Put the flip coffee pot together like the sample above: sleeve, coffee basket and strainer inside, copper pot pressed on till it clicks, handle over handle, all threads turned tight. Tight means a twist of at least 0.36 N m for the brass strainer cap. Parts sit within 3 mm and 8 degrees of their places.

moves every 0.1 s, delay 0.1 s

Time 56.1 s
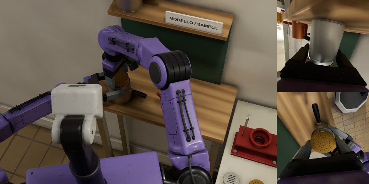C554 R464793473500600500440500420078e507703409 L466800473593514533467500594085e359770397

R500502501500564500500
R500502501500555500500
R500502501500541500500
R500502501500528500500
R501502501500519500500
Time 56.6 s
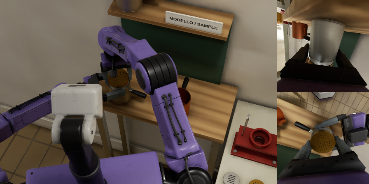C554 R464793473500600500401500487078e498701405 L466800473593514533467500594085e359770397

R501502501500515500500
R501502501500513500500
R500502501500513500500
R500502501500513500500
R500502501500513500500
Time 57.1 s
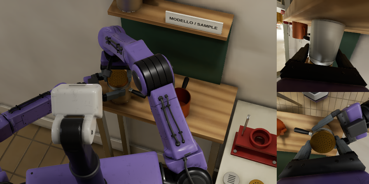C554 R464793473500600500400500507078e496701404 L466800473594514532467500594085e359770397

R501502500500512500500
R500502500500509500500
R500500500500500500500 L500500500500500500500
hold
hold
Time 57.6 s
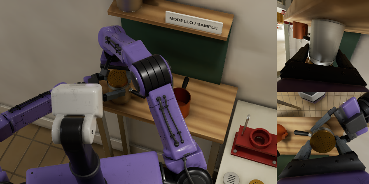C554 R464793473500600500401500517078e495701404 L466800473594514532468500595085e359770397

hold
hold
R500500500500498500516 L500500499500501500510
hold
R500500500500499500500
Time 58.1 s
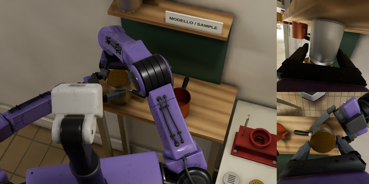C554 R464793473500600500401500515094e495701404 L466800473594514532467500594094e359770397

hold
hold
R500495499 L495499498
R501488499 L488498495
R506479497501502500500 L477496491
R515471493502505499500 L468494487
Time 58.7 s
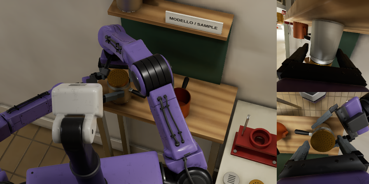C554 R464791473500600500401500514094e495701404 L464799473594514532468500595094e358770396

R531473486503511499500 L461489484494499497500
R547480480504516498500 L459483481485498493500
R560492477505520498500 L463476480474496488500
R566500476505521497500 L469471481466495483500
R568506477505522497500 L473469483460494480500
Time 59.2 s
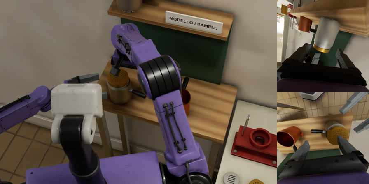C554 R480783466503600505405501532094e500690394 L449793466594513533465520592094e346765388

R568510478505522497500 L475468484457494479500
R568512478505522497500 L475467484456494478500
R568513478505522497500 L476467484456494478500
R561512480505519497500 L476466484457495478500
R551510483504516498500 L476466484457495478500
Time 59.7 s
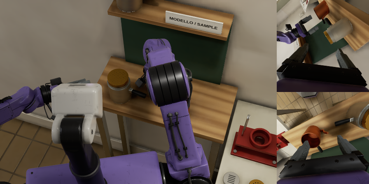C554 R507787456509599511420501560094e504683383 L438780460593508535472577557094e336754379

R534507489503511498500 L475467484457496478500
R518504494 L475467484457496478500
L477470486462497480500
L481475488468498483500
R500500500 L488483492478499488500
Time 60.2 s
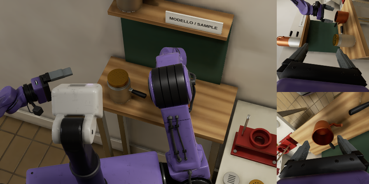C554 R518790451512598513428500570094e505681381 L428767454593504537495600501094e330744368

L494491496
hold
hold
hold
R501504501
R501509501
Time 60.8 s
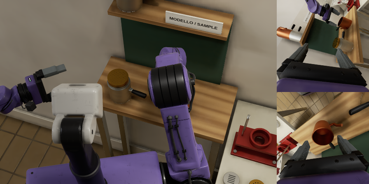C554 R518790452513598512428500570094e505681381 L425764453593503537503599486094e328742365

R503516502
R503520503
R503523504
R503524504
R503521503
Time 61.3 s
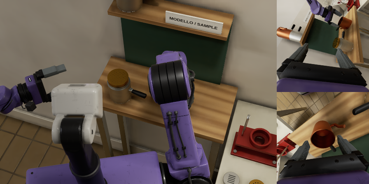C554 R519796452513598512428500570094e505684385 L425764453593503537502599486094e328742365

R502517502
R502510501
hold
hold
R500500500
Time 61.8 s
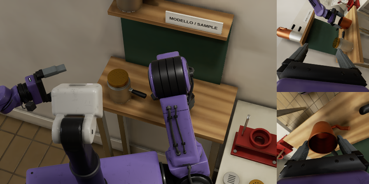C554 R520802453513598512428500570094e506686390 L425764453593503537502599486094e328742365

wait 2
R500500500500501501460
R500500500500501501460
R500500500500500500460
R500500500500500500490
R500496500500500500490 L502500504
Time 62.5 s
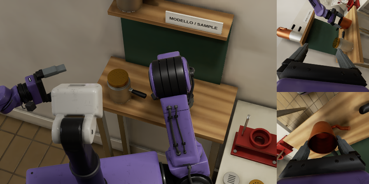C554 R520802453512598512429500570085e506686390 L425764453593503537502599486094e328742365

R500488500500500500490 L505500513
R494477500500496505500 L508500522
R484467500500490512500 L509500527
R471462499500482521500 L508500523
R462462499502476528500 L505499514
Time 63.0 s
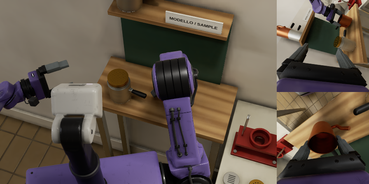C554 R518797453508599513426497567085e509683386 L427764458593503537502599486094e331742370

R456464498504472532500
R452466499507471534500 L501499501
R450467499509471535500
R448469500511472535500
R448471501514473536500
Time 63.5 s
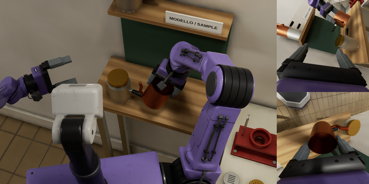C554 R501782454462591514416459535085e542684380 L429764462593503537502599486094e333742374

R448473502516475536500
R447474505519477536500
R447476508520479536500
R447479513522481537500
R448481517523484537500
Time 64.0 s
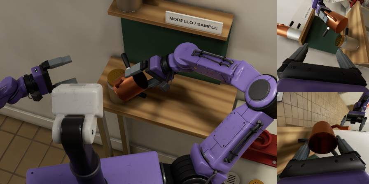C554 R479772456420559510441420492085e567706387 L429764462593503537502599486094e333742374

R449484520525487538500
R450485522525490538500
R455488521524493536500
R462490518520496531500
R472493513515498523500
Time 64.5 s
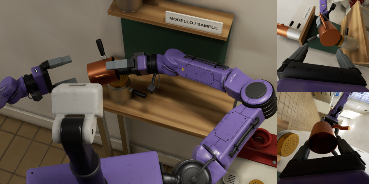C554 R458765464401510503490413453085e568734404 L429764462593503537502599486094e333742374

hold
hold
hold
hold
hold
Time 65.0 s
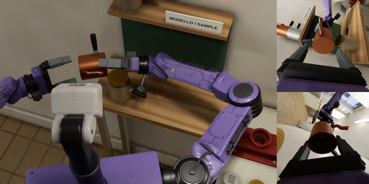C554 R451764468400491502507420441085e563744410 L429764462593503537502599486094e333742374

hold
hold
L505501502499500499500
R500499500 L511502504499499499500
L519502508
L524502510
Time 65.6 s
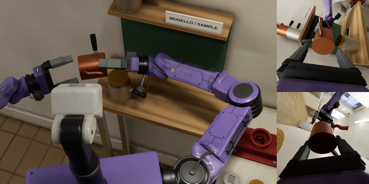C554 R451764468400490502507420441085e563744411 L431764463593503538503599485094e333742375

R500499500500500501500 L524501510
L520501508
L513500505
hold
hold
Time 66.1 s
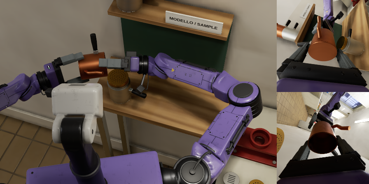C554 R451764468401490502507420441085e563744411 L439765466592503538503599485094e337743381

hold
L500500500499500500460
L500500500499500500460
L500500500500500500460
L500500500500500500490
L500500500500500500490
L500500500500500500490
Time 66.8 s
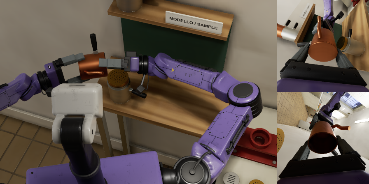C554 R451764468401490502507420441085e563744411 L439765466592503538504599485086e338743381

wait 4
R500500499500500501510
hold
hold
R500500500500500500500
R504500500
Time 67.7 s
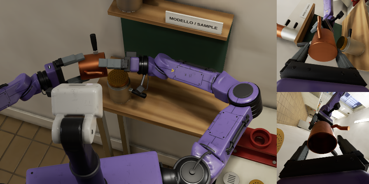C554 R451764468401489502507420441094e563744411 L439765466592503538503599484086e338743381

R509500500
R518502500 L500499499
R527503500
R535503498499501498500 L503499500502500504500
R540500494498503495500 L507499502505500511500
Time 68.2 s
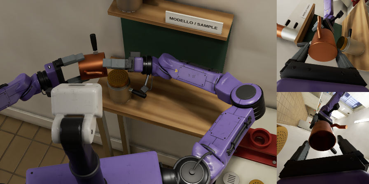C554 R455764468401490502507420441094e565744408 L439765466592503538503599485086e338743381

R545496487495507488500 L513498504510501522500
R549493478492512481500 L519497505514503532500
R550490472490515477500 L521497506516505537500
R547488470490517477500 L520496506516506536500
R543488472490516479500 L517497506514507534500
